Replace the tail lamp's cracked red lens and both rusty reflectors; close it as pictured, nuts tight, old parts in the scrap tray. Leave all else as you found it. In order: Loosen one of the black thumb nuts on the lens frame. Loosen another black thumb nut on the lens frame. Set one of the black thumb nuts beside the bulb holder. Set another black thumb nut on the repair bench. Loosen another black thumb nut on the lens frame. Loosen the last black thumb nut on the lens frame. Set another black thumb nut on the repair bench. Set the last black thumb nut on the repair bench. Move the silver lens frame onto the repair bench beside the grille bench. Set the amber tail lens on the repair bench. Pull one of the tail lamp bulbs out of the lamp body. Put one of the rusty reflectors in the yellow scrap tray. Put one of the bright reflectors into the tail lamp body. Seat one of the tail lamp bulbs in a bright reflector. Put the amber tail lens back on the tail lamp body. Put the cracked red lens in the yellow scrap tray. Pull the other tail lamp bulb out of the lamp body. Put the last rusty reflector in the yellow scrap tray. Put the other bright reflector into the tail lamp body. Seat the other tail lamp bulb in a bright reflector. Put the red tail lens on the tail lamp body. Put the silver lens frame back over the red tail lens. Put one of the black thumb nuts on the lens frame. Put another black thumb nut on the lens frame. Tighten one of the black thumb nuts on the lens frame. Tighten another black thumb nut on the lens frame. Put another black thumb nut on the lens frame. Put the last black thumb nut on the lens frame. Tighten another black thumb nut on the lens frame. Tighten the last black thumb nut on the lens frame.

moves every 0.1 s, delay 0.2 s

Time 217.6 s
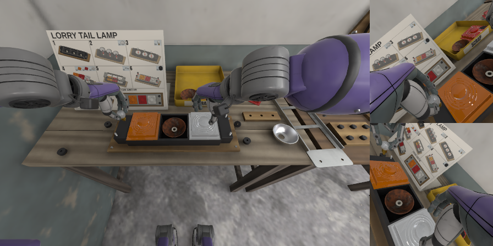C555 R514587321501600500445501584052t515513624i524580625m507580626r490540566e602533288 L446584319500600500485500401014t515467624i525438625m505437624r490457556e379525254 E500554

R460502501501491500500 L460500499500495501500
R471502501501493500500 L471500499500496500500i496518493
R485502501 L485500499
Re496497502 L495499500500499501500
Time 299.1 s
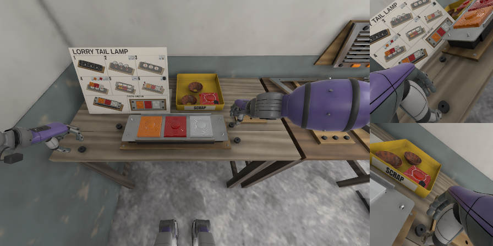C555 R557622344500600500502500600036t515521624i524573625m506572625r490540566e611537281 L390622312500600500464500407036t515479625i524428625m506427625r490460566e375537226 E500554

R501509500 L501509500
R501517501 L501517500
R501519502 L501520499
R501518501e494507506 L501518500
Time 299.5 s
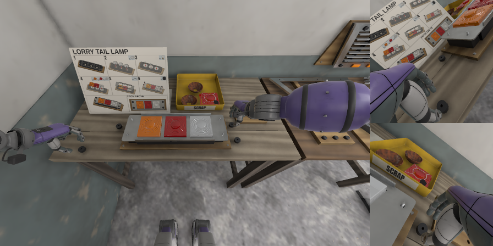C554 R557625344500600500502500600036t515521624i524573625m506572625r490540566e611538282 L390625312500600500464500407036t515479625i524428625m506427625r490460566e375537227 E500554

R500516500 L500516500
R500514500 L499514500
R500509500 L500509500
hold
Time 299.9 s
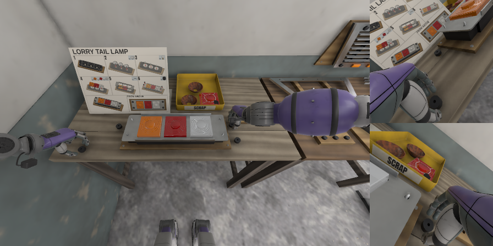C555 R557633344500600500502500600036t515521624i524573625m506572625r490540566e609542284 L390633311500600500464500407036t515479625i524428625m506427625r490460566e375537233 E500554

hold
Rt500503500i500497500m500498500 Lt500496500i500503500m500503500
Rt500508500i500491500m500492500 Lt500494500i500509500m500509500
Rt501502500i500498500m500499500 Li500508500m500511500
Rt501509498i499496499m500496499r500500498 Lt500495500m500505500
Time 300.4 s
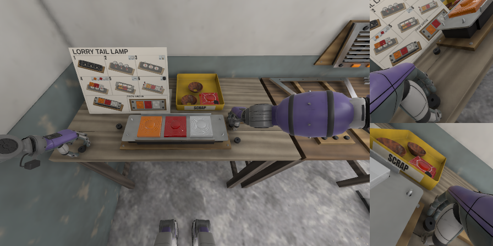C555 R557634344500600500502500600035t515522624i524572625m506572625r490540566e608543284 L390634312500600500464500407035t515478625i524428625m506428625r490460566e375537235 E500554

Rt500502500i500496500m500497500r500501500 Lt500495500i500504500m500504500
Ri500495500r500500501 Lt500496499i499503499m500502499
Rt500496501i500501500m500496501r500500501 Lt501488496i499507498m500506497r500500498
Rt500504499i499498499m500499499 Lt502480493i498510496m500510495r500500497
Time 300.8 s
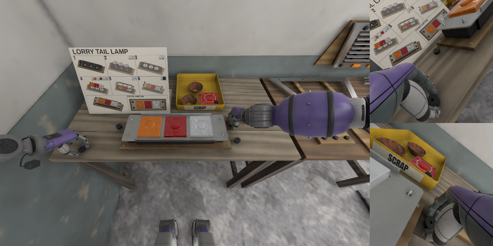C555 R557634344500600500502500600022t515529623i524567625m506566625r490540565e608543284 L390634312500600500464500407021t515473625i524435626m506436626r490460566e375537234 E500554

Rt501513497i499494498m500496498r500500497 Lt502478492i498511496m500510496
Rt501516496i499492498m500495497 Lt502478493i498512496m500510496r500500497
Rt501511497r500500497 Lr500500497
Rt501512497i499492498m500494498r500500497
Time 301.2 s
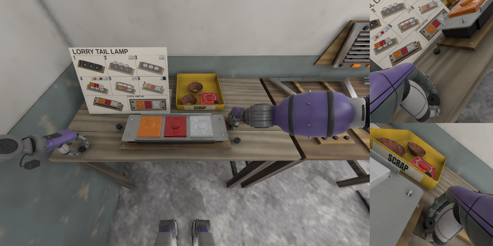C555 R557634344500600500502500600021t515529624i524565625m506564625r490540566e608543284 L390634311500600500464500407018t515471624i524437625m506438625r490460563e375537234 E500554

Rt501512496r500500497 Lr500500497
Rt501514496i499491498m500493498r500500497
R500499500t501515496m500492498r500500497 L500499500r500499497
R500495500t501516495m500492497 L500495500
